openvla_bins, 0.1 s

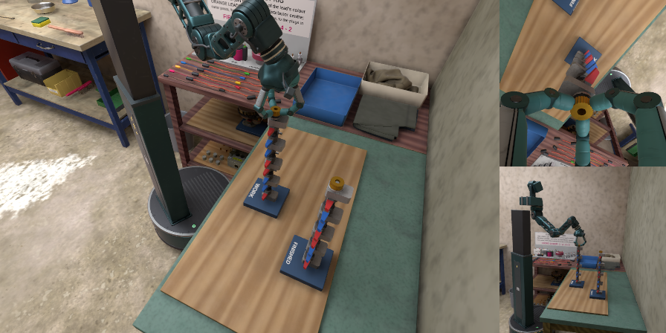R 67 -141 747, -1 67 74, -94 -25 21, 22, tips 0 -20 136, 16 9 136, -16 9 136. Base. Camera 842, 2 -68 -73

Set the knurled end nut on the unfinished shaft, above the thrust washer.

128 128 128 128 145 146 12 128 128 128 128 128 128 128 128 128 128 128 128
